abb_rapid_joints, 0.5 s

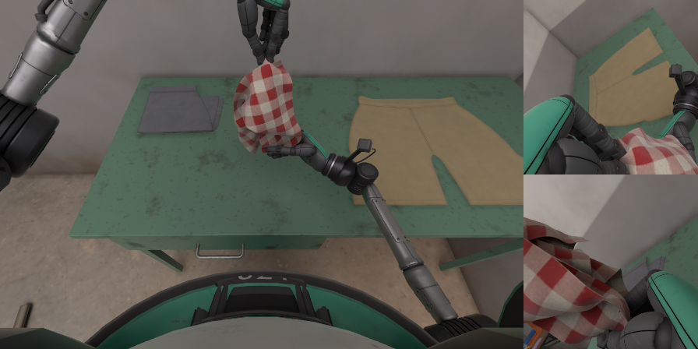R joints -1 16 -13 93 109 -47 -4, 436 -25 995, -12 99 2, 99 12 0, 0, tips 14 42 126, 23 50 125, 2 48 126, -13 47 122, -28 49 109. L joints 69 25 -46 94 84 -84 -19, 471 -9 1202, 1 -8 -100, -21 97 -8, 0, tips 14 -37 126, 21 -50 126, 4 -51 126, -12 -47 122, -27 -49 109. Torso joints 380. Base. Head 0 56. Camera 79 0 1425, 54 0 -84, 0 -100 0
T_ROB_R: MoveAbsJ [-0.8,15.9,-12.5,92.8,108.6,-47.1,-3.5], vmax, fine, tool0;
T_ROB_R: g_MoveTo 0.0;
T_ROB_R: Set_thumb [14.3,41.6,125.6];
T_ROB_R: Set_index [22.9,49.7,125.4];
T_ROB_R: Set_middle [2.4,48.2,126.3];
T_ROB_R: Set_ring [-12.7,47.1,121.7];
T_ROB_R: Set_little [-28.1,49.2,109.4];
T_ROB_L: MoveAbsJ [68.7,25.1,-46.5,94.0,84.3,-83.8,-19.3], vmax, fine, tool0;
T_ROB_L: g_MoveTo 0.0;
T_ROB_L: Set_thumb [14.4,-36.9,125.9];
T_ROB_L: Set_index [21.2,-50.5,125.6];
T_ROB_L: Set_middle [4.5,-50.8,126.2];
T_ROB_L: Set_ring [-12.4,-46.9,122.0];
T_ROB_L: Set_little [-27.1,-49.2,109.4];
Set_torso [379.6];
Set_base [0.0,0.0,0.0];
Set_head [0.0,56.1];

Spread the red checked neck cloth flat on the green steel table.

T_ROB_R: MoveAbsJ [-1.2,26.5,-10.7,102.0,102.6,-45.7,6.7], vmax, fine, tool0;
T_ROB_R: Set_thumb [16.5,64.0,117.2];
T_ROB_R: Set_index [19.9,37.3,120.9];
T_ROB_R: Set_middle [4.1,41.1,122.7];
T_ROB_R: Set_ring [-12.6,47.4,121.9];
T_ROB_R: Set_little [-27.1,49.9,109.4];
T_ROB_L: MoveAbsJ [64.8,30.8,-45.7,100.6,80.0,-80.9,-12.1], vmax, fine, tool0;
T_ROB_L: Set_thumb [17.4,-61.7,116.9];
T_ROB_L: Set_index [20.0,-40.7,121.4];
T_ROB_L: Set_middle [4.4,-44.4,123.2];
T_ROB_L: Set_ring [-12.4,-46.7,121.9];
T_ROB_L: Set_little [-27.0,-49.1,109.4];
Set_base [0.1,-0.1,0.0];
Set_head [-0.1,55.9];
